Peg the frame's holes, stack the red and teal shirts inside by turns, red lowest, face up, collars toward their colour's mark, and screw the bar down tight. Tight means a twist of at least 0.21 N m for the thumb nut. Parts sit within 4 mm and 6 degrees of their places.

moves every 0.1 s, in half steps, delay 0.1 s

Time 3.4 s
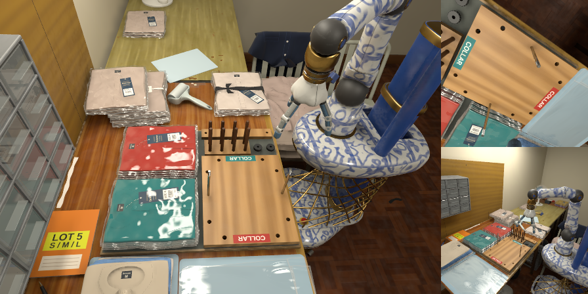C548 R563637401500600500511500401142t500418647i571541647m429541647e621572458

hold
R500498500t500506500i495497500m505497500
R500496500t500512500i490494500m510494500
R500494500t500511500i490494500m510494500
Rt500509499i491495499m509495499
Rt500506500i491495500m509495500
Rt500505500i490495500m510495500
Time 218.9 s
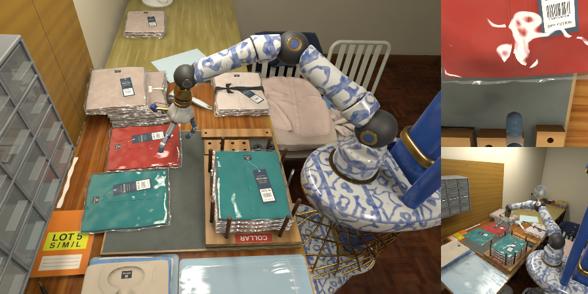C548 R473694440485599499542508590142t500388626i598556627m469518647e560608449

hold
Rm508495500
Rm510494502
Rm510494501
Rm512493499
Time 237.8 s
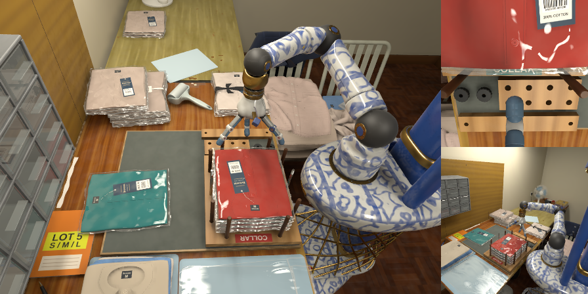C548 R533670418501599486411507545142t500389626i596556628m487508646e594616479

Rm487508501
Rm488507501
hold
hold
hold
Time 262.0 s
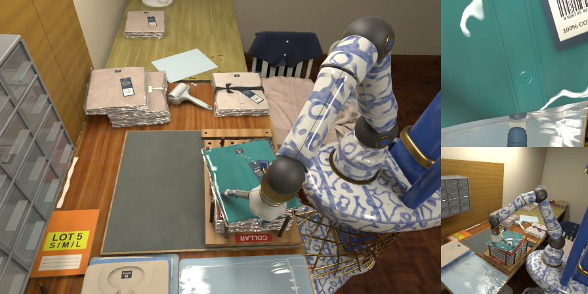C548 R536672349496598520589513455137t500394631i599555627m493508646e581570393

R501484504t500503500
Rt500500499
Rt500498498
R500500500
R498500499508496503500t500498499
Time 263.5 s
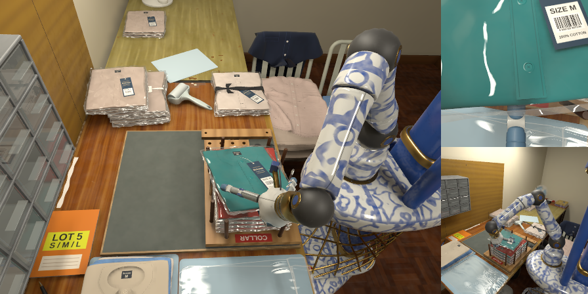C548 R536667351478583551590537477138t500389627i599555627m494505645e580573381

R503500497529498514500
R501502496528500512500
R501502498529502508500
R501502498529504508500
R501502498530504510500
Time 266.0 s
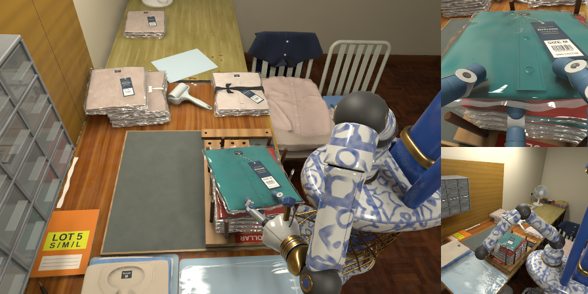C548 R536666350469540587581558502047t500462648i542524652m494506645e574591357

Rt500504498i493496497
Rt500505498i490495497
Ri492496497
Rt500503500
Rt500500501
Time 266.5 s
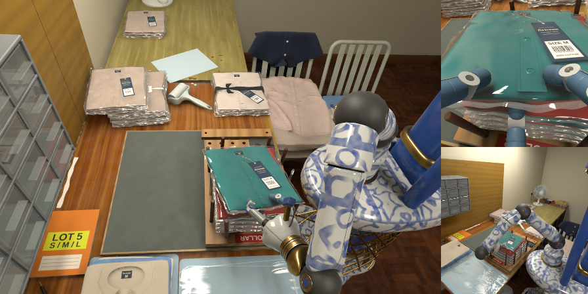C548 R536666350469540587581558502038t500466645i533519647m494506645e574591357

Rt500498502
hold
hold
Rt500498499i499499500
Ri498499500
hold
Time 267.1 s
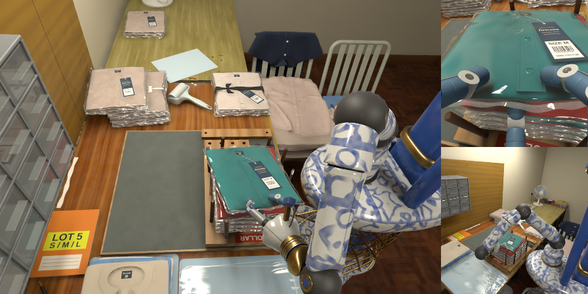C548 R536666350469540587581558502038t500464647i531518647m493506646e574591357

Rt500504500i494497499m508494494
Ri491496499m513489489
Ri489495499
Rt500506500i488496498
Rt500509500i488499498
Rt500511499i488502498
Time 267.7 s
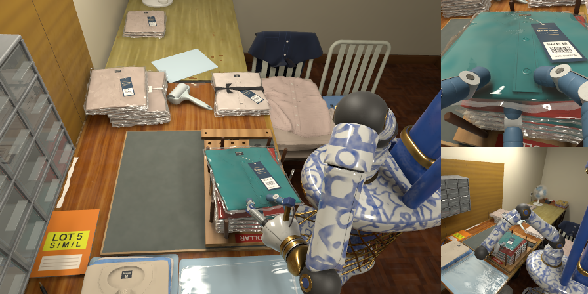C548 R536666351469539587581558502031t500466647i528513647m493502644e574591357

Rt500512498i489505497
hold
hold
hold
R502480507492500499500e519472513
R502460513486498497500e535448527
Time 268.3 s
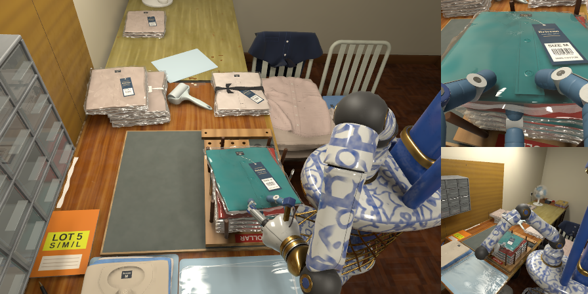C548 R536666350469539587581558503029t500472647i526516647m492505644e574591357

R504444520480498495500e538438545
R502438524479498495500
R502430530475498493500
R502422539473498493500
R500420549471496492500
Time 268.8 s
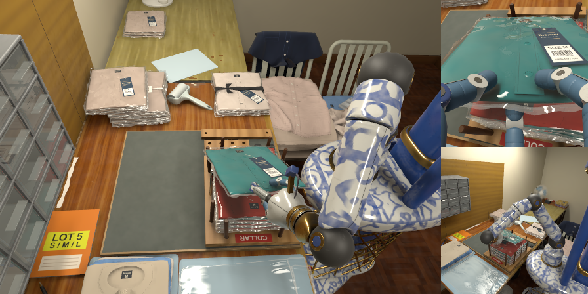C548 R537652356469556577583555494028t500473647i526515646m493505644e585575371

R498420556469496491500
R496422562468498493500
R492426567470498494500
R491428569471496492500
R491428569474496491500
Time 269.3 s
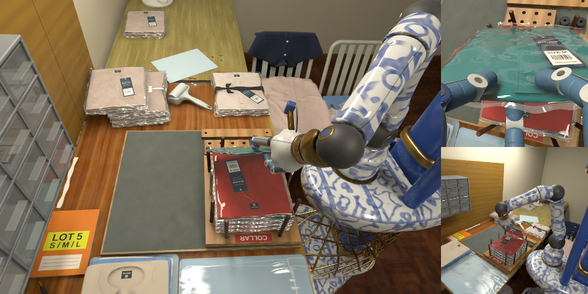C548 R536633369471575559587547483028t500473647i526516646m493504644e607561393

R491422558480498489500
R491416544488498485500
R493412525499498478500
R496414511508498475500
R497448503508498482500
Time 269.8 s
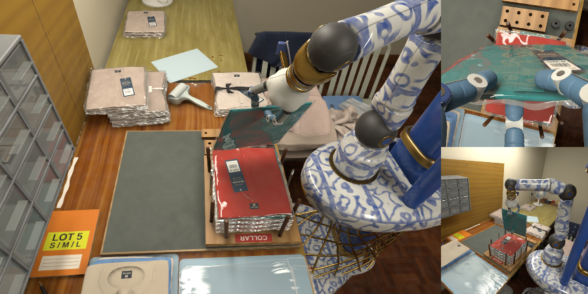C548 R535612384478588542592533478027t500472647i526516646m494503643e616559399

hold
R502498501
hold
R492500504502496501500
R459500533502476501500
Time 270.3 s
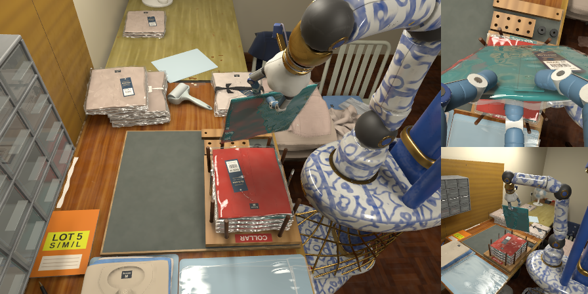C548 R535603385487588545595524480027t500472647i526516646m494503643e611560398

R423500564502454501500
R407500580500444500500
R404498581499442502500
R404498581501442503500
R408498578501442503500
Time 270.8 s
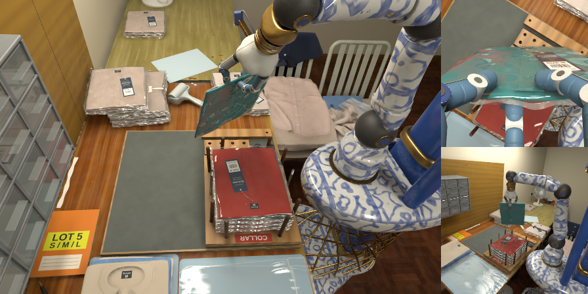C548 R515603401472588537596523518027t500472647i526516646m494503643e610560401

R424500563501452503500
R441502548501466504500
R449504537499470504500
R445506536499468502500
R424510548499460502500
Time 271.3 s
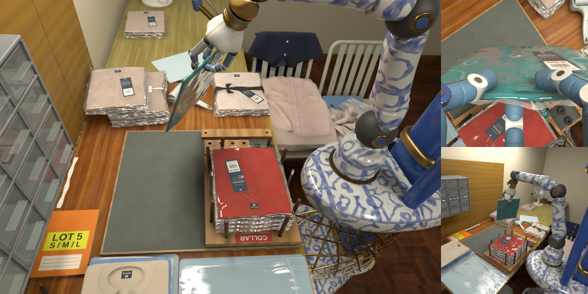C548 R496604416459588523581524554027t500472647i526516646m494503643e602561404

R403514560497452503500
R391520560495446502500e398562605
R390524555493446502500e383590608
R398538550492454504500e385606583
R412558540495464502500e394610550
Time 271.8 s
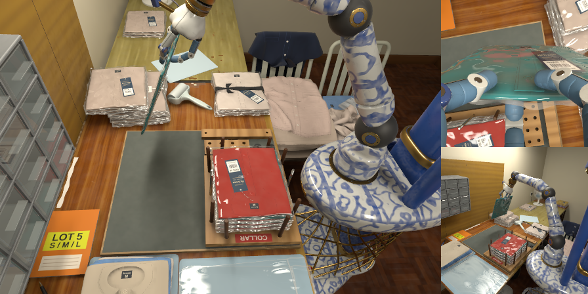C548 R471608430454589500549526583027t500472647i526516646m494503643e578575427

R437580523497478501500e432584538
R457594508e474548538
R473594499501498503500e495526534
R479588495e500518525
R487556495e499510515
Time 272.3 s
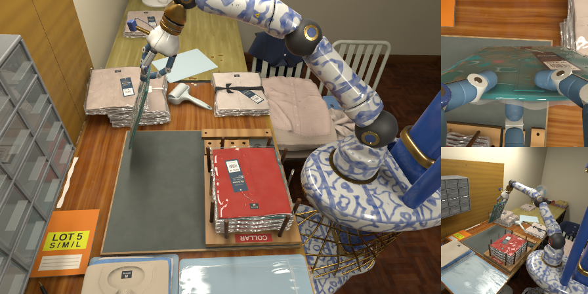C548 R455630436454588489533528590027t500472647i526516646m494503643e562595439

R496518499e501502504
Re502498501
hold
hold
hold
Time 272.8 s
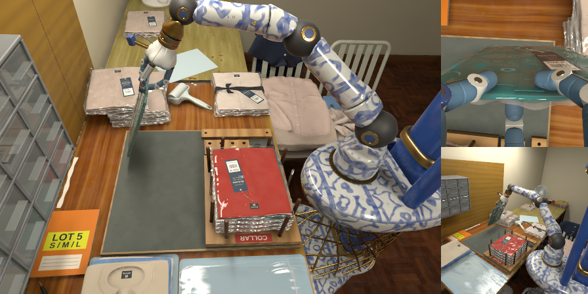C548 R453637436454588490533528590027t500472647i526516646m494503643e562596440

hold
R500500500e497516516
Re494528523
Re492528523
Re494528519
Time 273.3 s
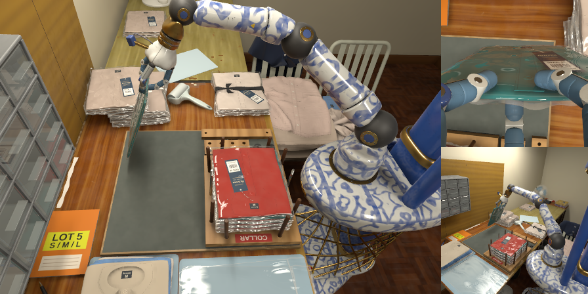C548 R453637436454588490533528590027t500472647i526516646m494503643e561600443

Re492530518
R502500501498500499500e491528514
Re496516507
hold
hold
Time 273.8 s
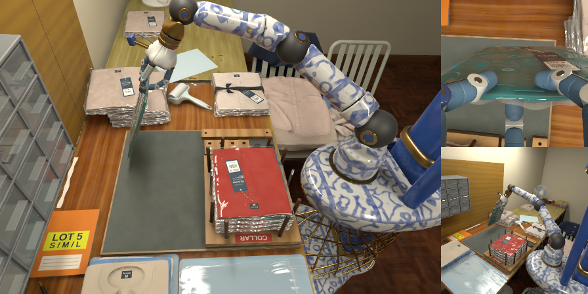C548 R453637436454588489533529590027t500472647i526516646m494503643e560606447

R500498500
hold
R498514499
R494548498
R496568499501498504500
R508562501501498511500
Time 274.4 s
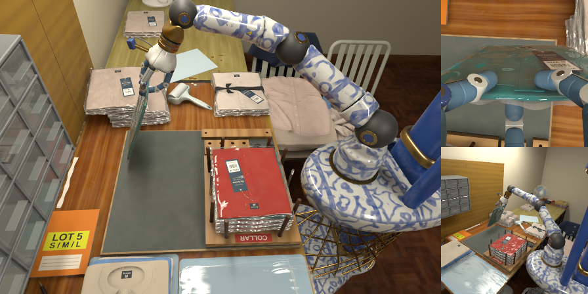C548 R453642435454588489533529590027t500472647i526516646m494503643e560608448

R532552505498500518500
R558550509496500524500
R575552511495500526500
R578558512495500526500
R570568511495500526500e592512559
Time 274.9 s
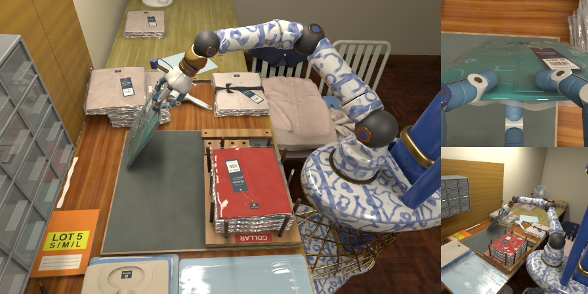C548 R463658437439579488527535590027t500472647i526516646m494503643e579609467

R560578510495498528500e576524549
R542586506495498528500e555548544
R521590501495498528500e529594544
R503588497496498524500e517636542
R489576496497500520500e504634525
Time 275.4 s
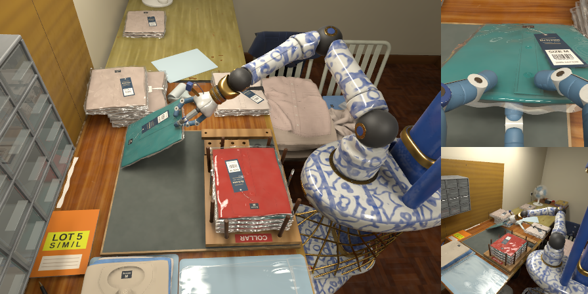C548 R476676438423562485517543588027t500473647i525516646m493504644e597621481

R475570498499500516500
R475564498499500515500
R481550500498500512500e498600493
R489524501e502558494
R497506501499502502500t500492499i504502501e501514498
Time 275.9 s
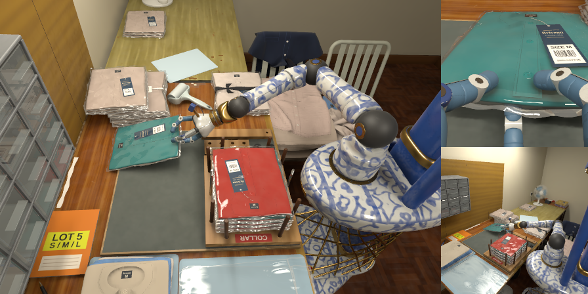C548 R472695437413547483508548588027t500474647i525515646m491504645e597653484

Rt500487499i506503502e498500499
Rt500484498i508505502
Rt500480499i515510500m499501501
Rt500474500i520514501
Rt500484501i520514500
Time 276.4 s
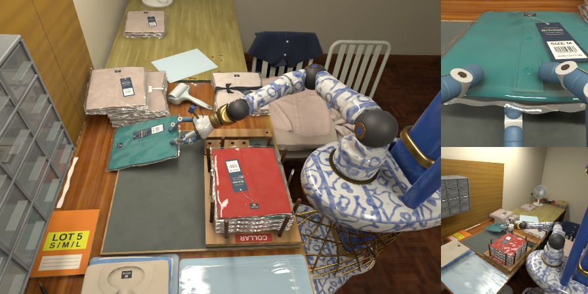C548 R471697437412545483508548587038t500459646i533515647m496501642e597656484

Rt500480498i520513498
Rt500474493i521513495
Rt500475493i520512494
Rt500482495i520512492
Rt500489497i518510491
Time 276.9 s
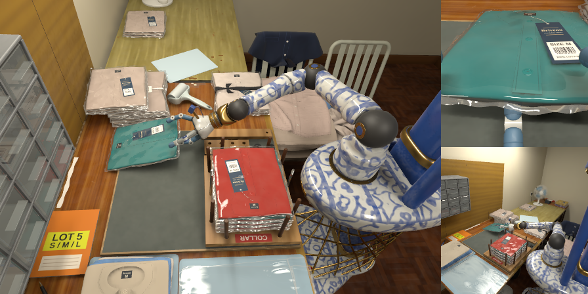C548 R471697437412545483508548587096t500418641i567538644m492503645e597655484

Rt500491497i514508492
Rt500491497i511506494
Rt500491496i508505495
Rt500492496i506504496
Rt500492496i506504496
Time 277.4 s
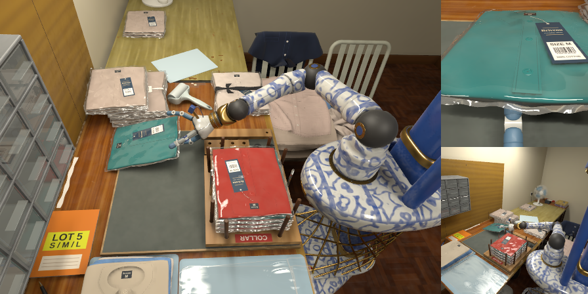C548 R471697437412545483508548587124t500401636i589550634m492503645e597655484

R500502500503500492500t500493496i506503496
R500508500507502479500t500493495i505503496
R501514498509502469500t500492493
R503516499510504465500
R502514501510504463500t500499498
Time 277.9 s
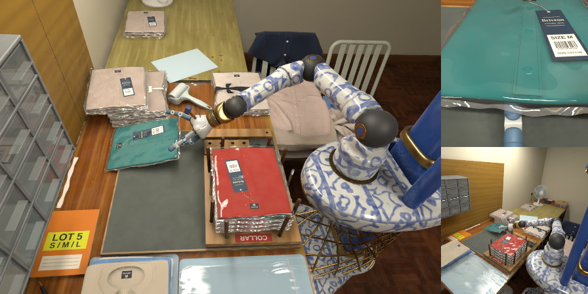C548 R471700437419557486515543589138t500389628i596555628m492503645e591643482

R500512500509504461500e440408454
R499512502511502457500e441430450
R498512499509502455500e442462453
R499510497507502454500
R499512497505500453500
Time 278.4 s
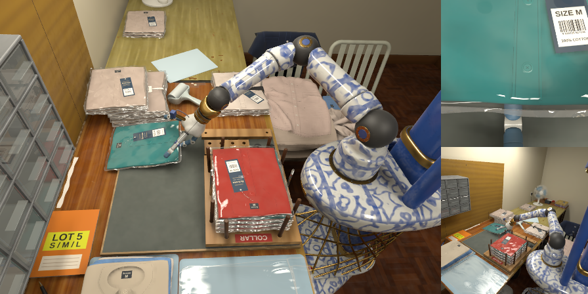C548 R472704438445584494531527591138t500388626i596555628m492503645e576623471

R505510498504500459500
R520506498503500473500
R528498503501500484500
R525490507503500486500
R510478508503500486500
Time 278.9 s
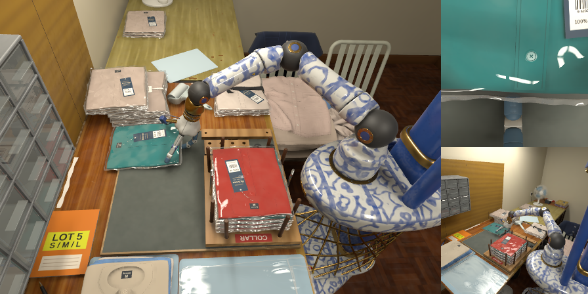C548 R476706438473596497537513592138t500388626i596555628m492503645e567623464

R493462508502500488500i501501499
R480452510501500490500
R475450511501500490500i501501499
R481460506501500492500
R490478503
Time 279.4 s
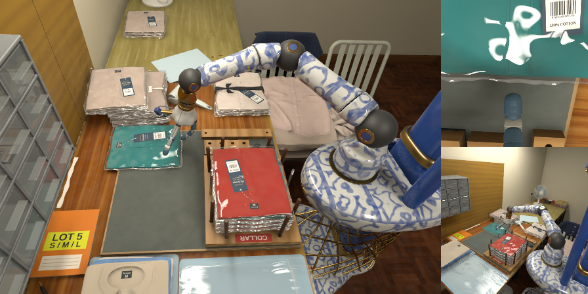C548 R474696441484599498538508592139t500388626i597556627m492503645e562621459

R497494501
hold
hold
R500454500t500532520i469482520m481512502
R500408500t500540521i464480520
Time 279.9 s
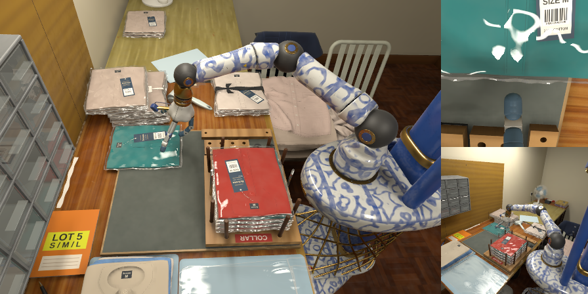C548 R473694441486599498538507592139t500388626i598556627m492503645e561621457

R502392501t500536515i468482515
R502398494501500498500t500519504i482490504m493505500
R515416467501498498500t500510500i488493501
R530436436501496496500t500509500i489494500
R544466409501494496500t500512500i490494500e510466489
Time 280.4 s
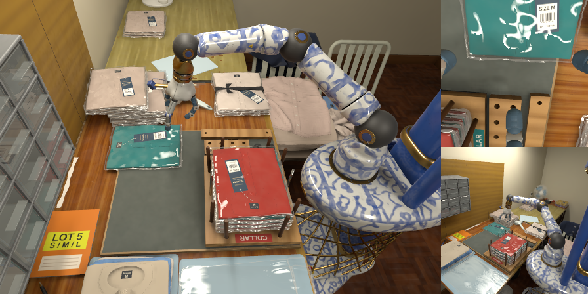C548 R475667436486599499538506592092t500434647i557533647m473515647e563609453

R550490390500494494500t500514500i490494500e508474488
R554500385500494494500t500514500i490494500
R557502384500492494500t500512500i490494500
R557502382500492494500t500511500i490494500
R555504382500494494500t500512500i490494500
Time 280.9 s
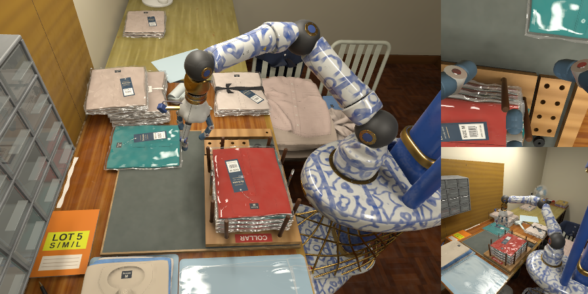C548 R489664406491600499532504595068t500453647i542524647m473515647e565600448

R555504383500494494500t500512500i490494500
R555502383500492494500t500507500i490494500
R557502384499492496500t500506500i496498500e478494452
R557502384499492496500i495498500
R554502385500492494500t500505498i495497498m506497498
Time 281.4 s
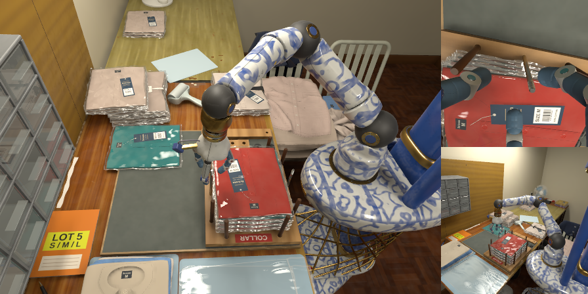C548 R504665374495600500526501597049t500467647i529517647m473515647e561595436

R554504385500492494500t500501500i498499500m501500500
R548520398499494496500m499501500
R538536420499496496500i501500501
R522528455
hold
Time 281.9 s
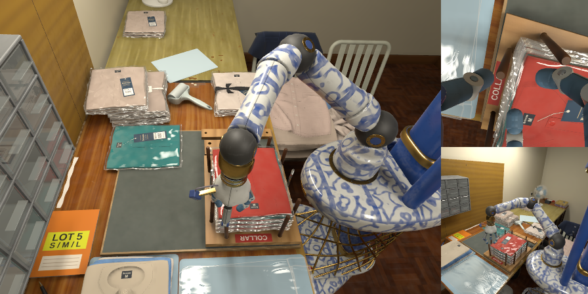C548 R516670347500600501520499598046t500469647i527516647m473516646e554596419

hold
hold
R500512500
R500524500
R500528500500498500500
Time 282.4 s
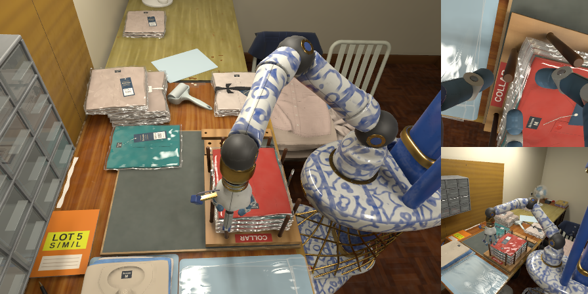C548 R516673347500600500520500598046t500469647i527515647m473516646e553597418

R500524500
R500514500
hold
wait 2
Rt500506500i495498500m503498501
hold
